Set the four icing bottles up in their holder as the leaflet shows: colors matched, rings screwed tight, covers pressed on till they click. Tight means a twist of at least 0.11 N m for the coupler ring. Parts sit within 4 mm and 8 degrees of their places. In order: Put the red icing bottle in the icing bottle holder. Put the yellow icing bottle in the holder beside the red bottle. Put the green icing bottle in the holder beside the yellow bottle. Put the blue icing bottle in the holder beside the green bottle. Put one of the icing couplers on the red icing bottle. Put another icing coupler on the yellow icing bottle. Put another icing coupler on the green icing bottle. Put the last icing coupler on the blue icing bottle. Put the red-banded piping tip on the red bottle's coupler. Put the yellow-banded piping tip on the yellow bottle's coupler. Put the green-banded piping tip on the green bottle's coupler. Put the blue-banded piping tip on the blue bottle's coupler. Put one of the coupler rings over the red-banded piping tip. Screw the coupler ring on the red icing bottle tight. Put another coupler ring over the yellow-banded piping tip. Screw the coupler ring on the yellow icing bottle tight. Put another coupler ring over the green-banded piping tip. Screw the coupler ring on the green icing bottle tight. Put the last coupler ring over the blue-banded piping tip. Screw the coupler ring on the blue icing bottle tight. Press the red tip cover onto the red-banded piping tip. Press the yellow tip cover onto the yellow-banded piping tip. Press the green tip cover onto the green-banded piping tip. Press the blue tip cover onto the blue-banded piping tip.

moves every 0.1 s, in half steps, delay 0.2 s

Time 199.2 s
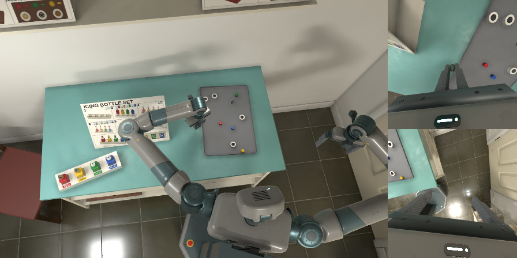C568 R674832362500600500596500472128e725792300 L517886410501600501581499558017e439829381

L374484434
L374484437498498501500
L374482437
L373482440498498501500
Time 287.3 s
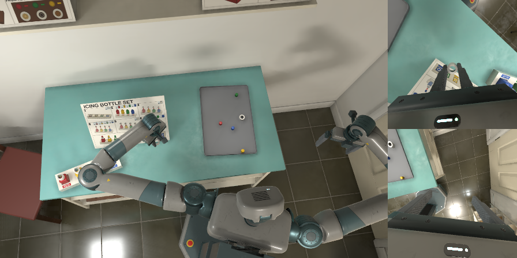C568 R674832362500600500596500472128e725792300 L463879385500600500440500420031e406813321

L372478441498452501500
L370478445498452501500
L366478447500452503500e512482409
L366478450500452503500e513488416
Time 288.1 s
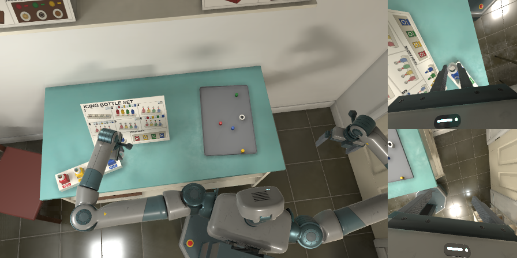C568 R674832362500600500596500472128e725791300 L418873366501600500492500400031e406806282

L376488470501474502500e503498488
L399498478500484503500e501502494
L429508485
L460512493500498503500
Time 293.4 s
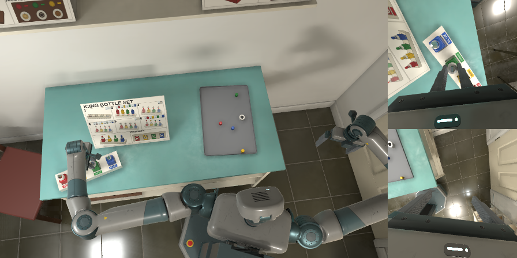C568 R674832362500600500596500472128e725792300 L383885358500600501489501401031e407809277

L500500497500632500500e498510504
L500500497498634501500
L500500497498634501500e500506500
L500500497500634500500
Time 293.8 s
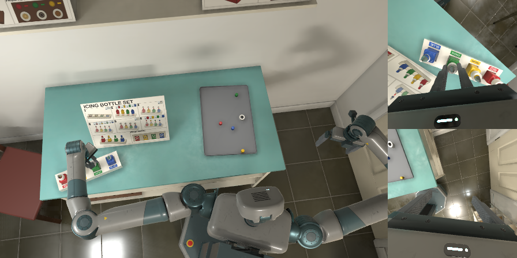C568 R674832362500600500596500472128e725791300 L383885358500600500432501426031e407810277

L500500497500634500500e500510497
L499500498500634500500
L499500498501634502500e498512501
L500500500501634502500
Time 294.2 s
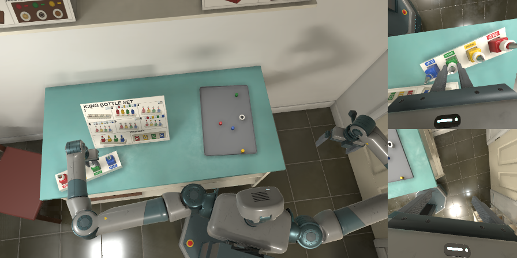C568 R674832362500600500596500472128e725792300 L383885358500600500400500496031e407811277

L500500500501634502500e498510501
L499500498501634502500
L499500498500634500500e500506500
L500500500500634500500
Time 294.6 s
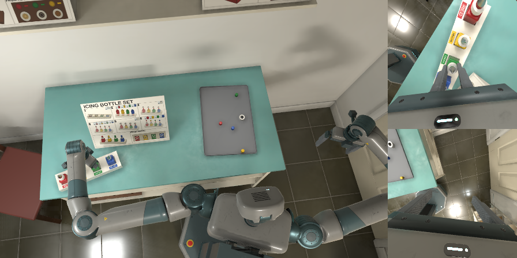C568 R674832362500600500596500472128e725791300 L383885358500600500427500568031e407812277

L500500500500634500500e500508500
L502500499503634500500
L502500499502634499500e501510494
L502500499502634499500
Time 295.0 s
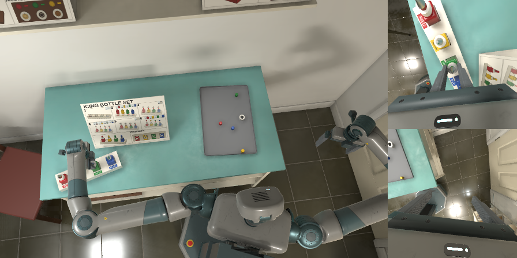C568 R674832362500600500596500472128e725792300 L383885358500600499506501600031e407813277

L502500499502626499500e500508497
L502500499502590499500
hold
hold
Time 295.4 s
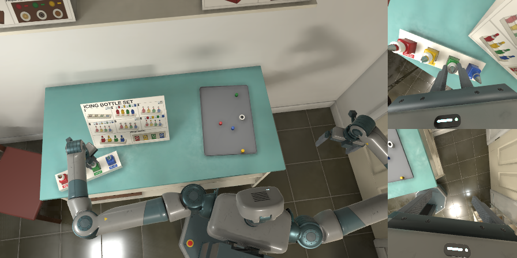C568 R674832362500600500596500472128e725791300 L383885358500600500567500575031e407814277

hold
hold
L502500499502500499510
hold
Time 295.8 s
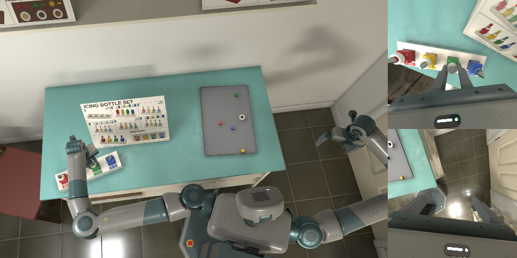C568 R674832362500600500596500472128e725792300 L383885358500600500576500565031e407814277

hold
hold
L500498497500492500500
L502498499500454500500
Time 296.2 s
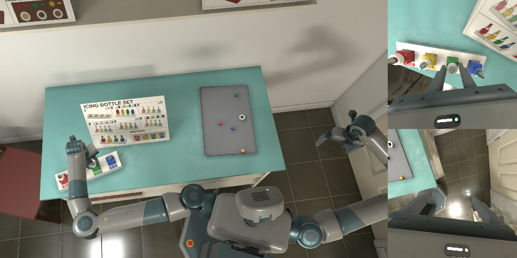C568 R674832362500600500596500472128e725792300 L383886358500600500576500565041e407814277

L502498499500408500500e500498500
L502496499500376500500
L500496497500362500500e500500500
L500496497500360500500
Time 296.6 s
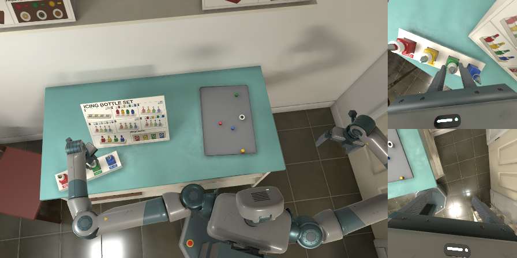C568 R674832362500600500596500472128e725792300 L383886359500600500551500586041e407814277

L500498497500358500500e500500500
L500498497500358500500
L503498498500358500500e500500500
L503498498500358500500
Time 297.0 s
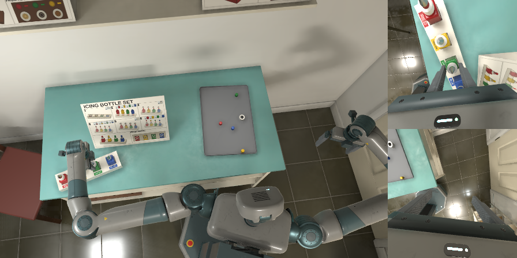C568 R674832362500600500596500472128e725792300 L383886358500600500472500596041e407813277

L502496499501358502500e500500500
L500496497501358502500
L500496497500358500500
L500498497500360500500e500494503
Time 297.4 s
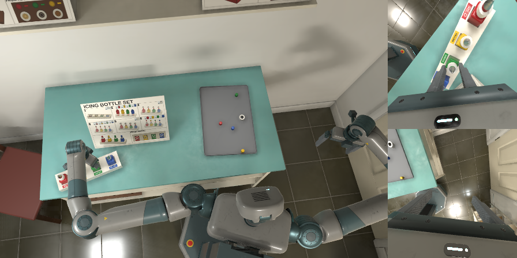C568 R674832362500600500596500472128e725792300 L383886359500600500410500543041e407812277

L502498499500360500500
L502498499501358502500e500500500
L502498499501358502500
L500496497500358500500
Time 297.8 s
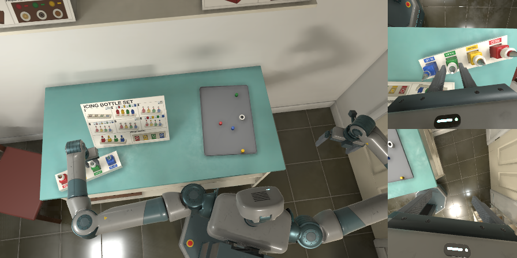C568 R674832362500600500596500472128e725791300 L383886358500600500407500463041e407811277

L500496497500358500500e500494503
L500496497500358500500
L502498499501358502500e500496503
L502498499500360500500
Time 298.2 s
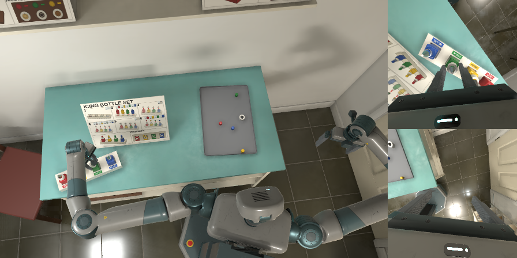C568 R674832362500600500596500472128e725791300 L383885358500600500476500403041e407810277

L502498499500366500500e502492499
L500496497500404500500
hold
hold
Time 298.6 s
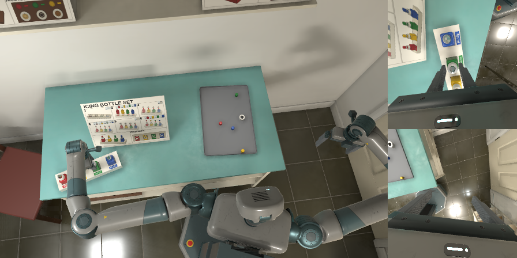C568 R674832362500600500596500472128e725792300 L383885359500600500544500410041e407808278

L503498498500496500485
hold
hold
L500498497
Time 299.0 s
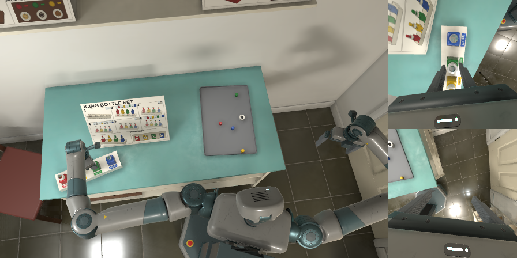C568 R674832362500600500596500472128e725792300 L383885358500600500556500417031e407808278

L500498497500508500500
L500498497500548500493
L500500497500592500500e498510501
L502500499500624500504
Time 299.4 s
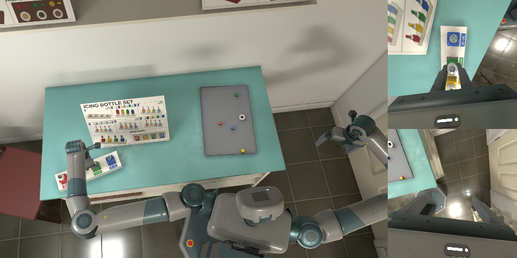C568 R674832362500600500596500472128e725792300 L383885358500600500554500416031e407808278

L502500499500636500500e499514498
L502500499500640500500
L502500499500642500500e500510497
L502500499500642500500
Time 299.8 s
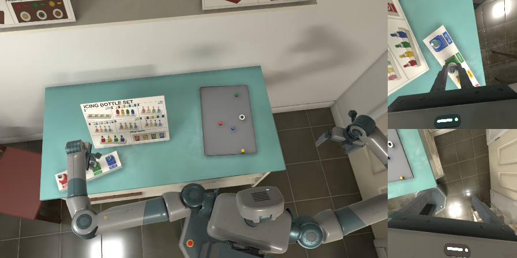C568 R674832362500600500596500472128e725791300 L383885358500600500487500401031e407809277

L500500497500642500500e498512501
L500500497500642500500
L502500499500642500500e498512501
L502500499500642500500
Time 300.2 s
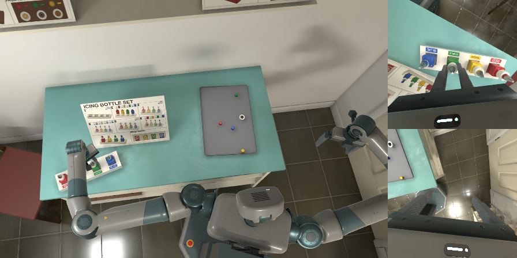C568 R674832362500600500596500472128e725792300 L383885358500600500418500443031e407810277

L502500499500642500500e500512497
L502500499500642500500
L502500499500642500500e500510497
L502500499500642500500
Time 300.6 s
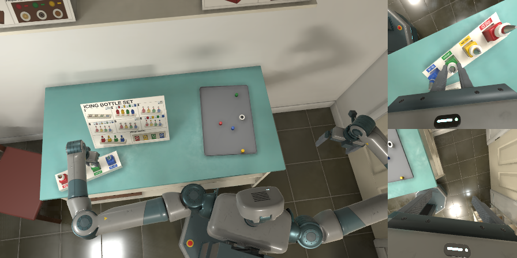C568 R674832362500600500596500472128e725792300 L383886358500600500406500533031e407812277

L502500499499642498500e498508504
L502500499499642498500
L502500499500642500500e500506500
L502500499502642499500
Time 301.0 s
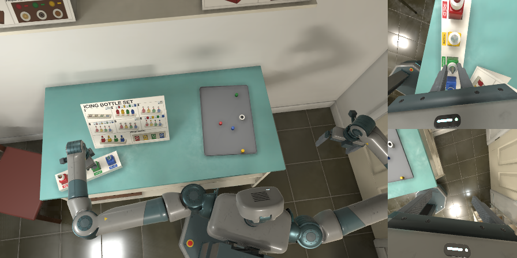C568 R674832362500600500596500472128e725792300 L383886358500600500452500587031e407813277

L500500497500642500500e500510497
L502500499500642500500
L502500499500634500500e498508504
L502500499500596500500
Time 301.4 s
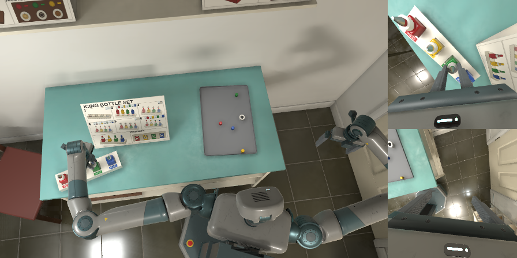C568 R674832362500600500596500472128e725792300 L383886358500600500532500595031e407813277

hold
hold
hold
hold
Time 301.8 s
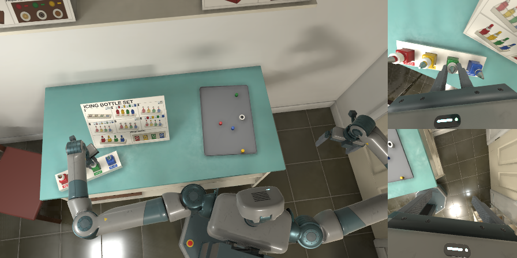C568 R674832362500600500596500472128e725791300 L383886358500600500575500566031e407814277

L502498499500500500510
hold
hold
L500498497
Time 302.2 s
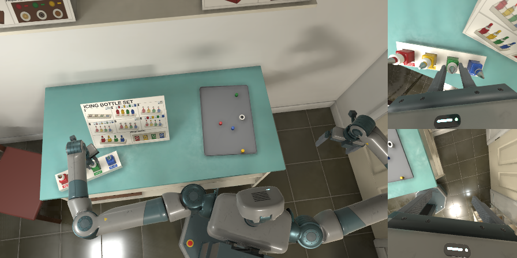C568 R674832362500600500596500472128e725791300 L383886358500600500576500565041e407814277

L500498497502492499500
L500498497500452500500
L500498497500408500500e500500503
L502496499500376500500
L500496497500364500500e500502500
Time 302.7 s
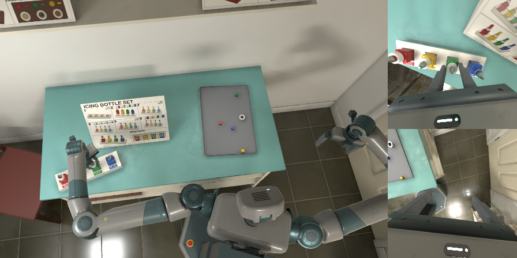C568 R674832362500600500596500472128e725791300 L383886358500600500571500571041e407814277

L500496497500360500500
L500498497500358500500e500498500
L500500497500358500500
L502498499501358502500e500500500
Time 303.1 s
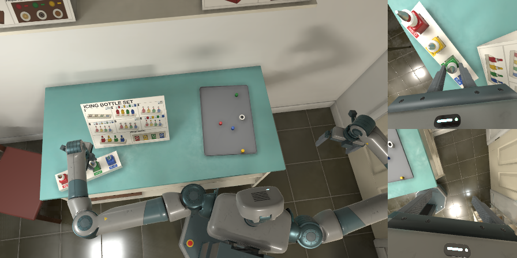C568 R674832362500600500596500472128e725791300 L383886358500600500503500600041e407814277

L502498499501358502500
L502496499501358502500
L502498496500358500500e500494503
L500498497500358500500
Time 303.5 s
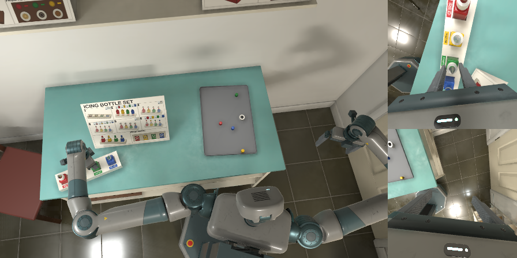C568 R674832362500600500596500472128e725791300 L383886359500600500428500569041e407813277

L500498497500358500500e500502500
L500498497501358502500
L502496499501360502500
L502496499501360502500e500492503
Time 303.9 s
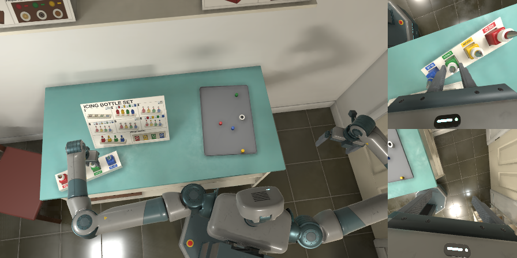C568 R674832362500600500596500472128e725791300 L383886358500600500400500493041e407812277

L503498498500358500500
L502498496500358500500e500500500
L500498497500358500500
L500498497500358500500
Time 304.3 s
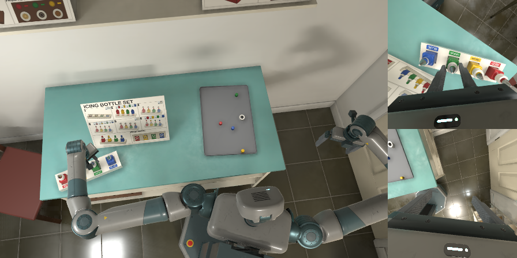C568 R674832362500600500596500472128e725791300 L383886359500600500447500415041e407810277

L500498497501358502500e500494503
L502498499501366502500
L502498499501406502500
L500498497500450500500
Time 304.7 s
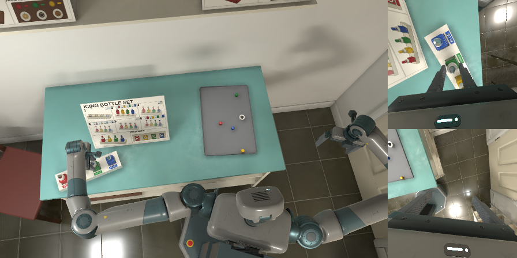C568 R674832362500600500596500472128e725791300 L383886358500600500517500401041e407809278

hold
L500496497500496500485
hold
hold
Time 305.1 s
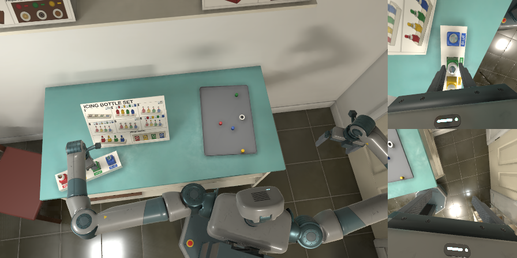C568 R674832362500600500596500472128e725791300 L383886358500600500556500417041e407808277

hold
L502496499500508500494
L502498499500544500500
L502498499500588500500e500508497
L502498499500620500500
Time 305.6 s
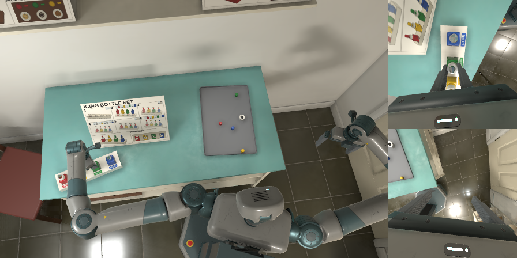C568 R674832362500600500596500472128e725791300 L383886358500600500555500417031e407808277

L502498499502632499500e498514501
L502498499502634499500
L502498499502636499500e498512501
L502498499500636500500
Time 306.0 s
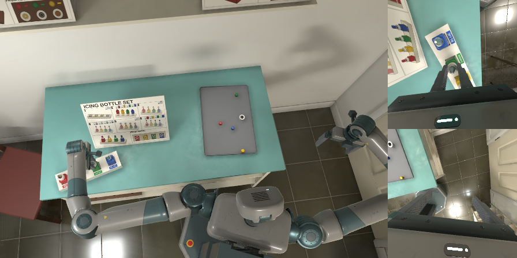C568 R674832362500600500596500472128e725792300 L383886358500600500499500400031e407809278

L502498499500636500500e500510497
L500498497500636500500
L500498497502636499500e501512494
L500498497502636499500
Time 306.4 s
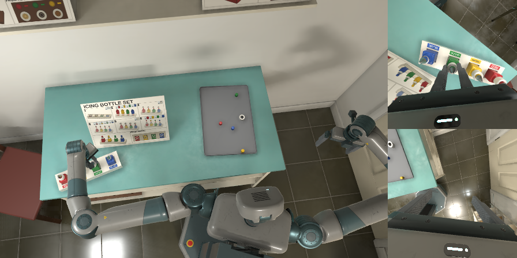C568 R674832362500600500596500472128e725791300 L383886359500600500428500431031e407810278

L500498497500636500500e500508497
L502498499500636500500
L502498499500636500500e500510497
L502498499500636500500
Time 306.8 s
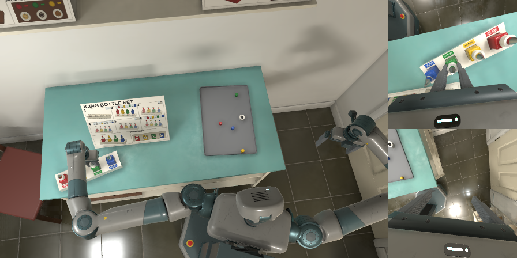C568 R674832362500600500596500472128e725792300 L383886358500600500400500504031e407812277

L502498499500636500500e498510501
L500498497500636500500
L500498497500636500500e500506497
L500498497500636500500
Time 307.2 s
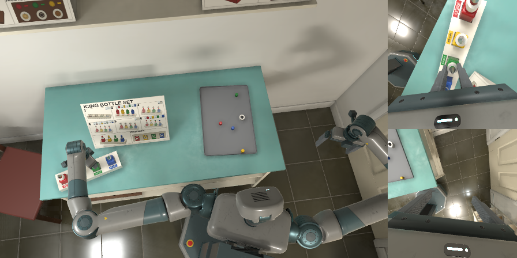C568 R674832362500600500596500472128e725792300 L383886358500600500433500574031e407813277

L502498499500636500500e500508497
L502498499500636500500
L502498499500630500500e500506497
L502498499500594500500
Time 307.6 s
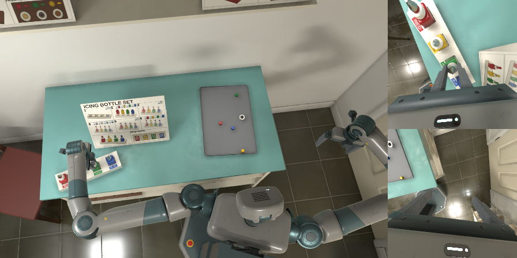C568 R674832362500600500596500472128e725792300 L383887358500600500506500600031e407814277

hold
L502498499500520500500
hold
hold
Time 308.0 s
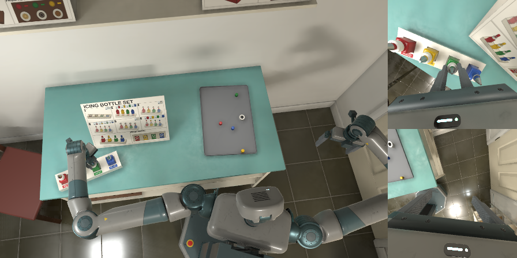C568 R674832362500600500596500472128e725792300 L383887358500600500561500579031e407814277

hold
L502498499500510500500
L502498499500518500500
L502498499500518500500
hold
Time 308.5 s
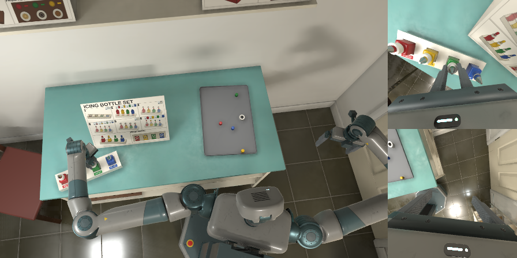C568 R674832362500600500596500472128e725792300 L383887358500600500563500578031e407814277

hold
hold
L502498499503502500511
hold
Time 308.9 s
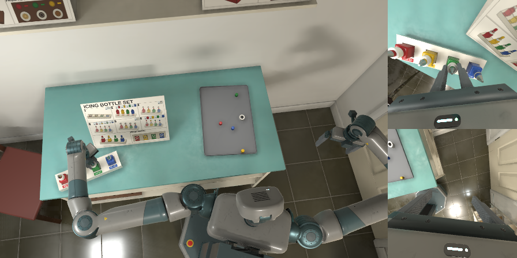C568 R674832362500600500596500472128e725792300 L383887358500600500568500574031e407814277

L500498497500502500500
hold
L500494497
L500480497
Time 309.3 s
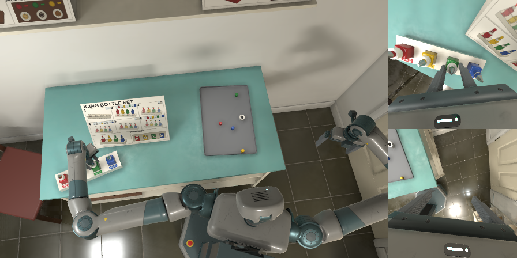C568 R674832362500600500596500472128e725792300 L383887359500600500568500573042e407814277

L500460497
L502432496e502488496
L507414500e502484499
L528416507500498500500e499486508
